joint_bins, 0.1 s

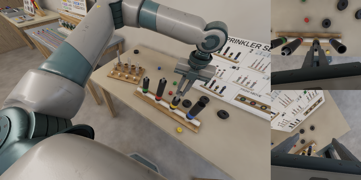R joints 142 40 -128 82 -53 96 -93, 603 -349 418, 0 0 -100, -83 -55 0, 128. L joints 107 15 -97 110 104 -82 92, 498 -14 183, 0 0 -100, 0 -100 0, 16. Torso joints 649. Base. Camera 123 35 569, 56 31 -77, 48 -88 0

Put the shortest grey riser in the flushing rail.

128 128 128 129 128 128 128 255 127 128 125 129 125 131 129 0 129 128 128 128
